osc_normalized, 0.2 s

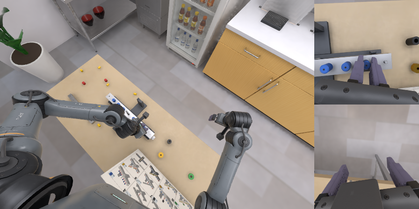R 520 -213 964, 21 0 -98, 0 -100 0, 94. L 312 157 929, 30 -18 -94, -51 -86 0, 18. Base. Head 26 69. Camera 210 25 1687, 33 16 -93, 44 -90 0

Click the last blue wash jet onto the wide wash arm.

[0.000, 0.000, 0.000, 0.000, 0.000, 0.000, -1.00, -0.001, 0.003, -0.023, 0.000, 0.000, 0.000, 1.00, 0.000, 0.000, 0.000, 0.000, 0.000]
